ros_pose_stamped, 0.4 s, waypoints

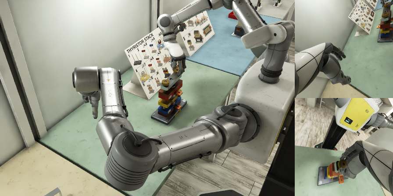R 493 -154 224, 0 -2 -100, -86 51 -1, 26, tips 15 28 134, 26 69 135, 6 71 135, -11 46 61. L 565 339 285, 0 0 -100, -76 65 0, 69, tips 12 -8 134, 26 -93 136, 7 -93 135, -11 -44 71. Base. Camera -81 903 987, 46 -64 -62, -81 -58 0
right_pose: {position: {x: 0.4933, y: -0.1543, z: 0.2240}, orientation: {x: 0.497, y: -0.868, z: 0.006, w: 0.005}}
right_gripper: {position: 0.0263}
right_thumb: {thumb_x: 0.0149, thumb_y: 0.0279, thumb_z: 0.1338}
right_index: {index_x: 0.0259, index_y: 0.0695, index_z: 0.1355}
right_middle: {middle_x: 0.0064, middle_y: 0.0713, middle_z: 0.1353}
right_ring: {ring_x: -0.0107, ring_y: 0.0461, ring_z: 0.0607}
left_pose: {position: {x: 0.5653, y: 0.3387, z: 0.2850}, orientation: {x: 0.421, y: -0.907, z: 0.000, w: 0.002}}
left_gripper: {position: 0.0692}
left_thumb: {thumb_x: 0.0116, thumb_y: -0.0079, thumb_z: 0.1335}
left_index: {index_x: 0.0259, index_y: -0.0932, index_z: 0.1357}
left_middle: {middle_x: 0.0072, middle_y: -0.0935, middle_z: 0.1352}
left_ring: {ring_x: -0.0108, ring_y: -0.0437, ring_z: 0.0710}
base: {forward: 0.0000, left: 0.0000, turn_left: 0.000}

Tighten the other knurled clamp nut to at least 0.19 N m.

right_pose: {position: {x: 0.4928, y: -0.1532, z: 0.2241}, orientation: {x: 0.091, y: -0.996, z: 0.002, w: 0.003}}
right_gripper: {position: 0.0116}
right_thumb: {thumb_x: 0.0179, thumb_y: 0.0719, thumb_z: 0.1138}
right_index: {index_x: 0.0220, index_y: 0.0459, index_z: 0.1267}
right_middle: {middle_x: 0.0055, middle_y: 0.0488, middle_z: 0.1250}
right_ring: {ring_x: -0.0107, ring_y: 0.0457, ring_z: 0.0605}
left_pose: {position: {x: 0.5649, y: 0.3390, z: 0.2851}, orientation: {x: 0.421, y: -0.907, z: 0.000, w: 0.002}}
left_thumb: {thumb_x: 0.0117, thumb_y: -0.0078, thumb_z: 0.1335}
left_index: {index_x: 0.0258, index_y: -0.0933, index_z: 0.1357}
left_middle: {middle_x: 0.0072, middle_y: -0.0936, middle_z: 0.1353}
left_ring: {ring_x: -0.0108, ring_y: -0.0437, ring_z: 0.0711}
base: {forward: 0.0001, left: 0.0000, turn_left: 0.000}
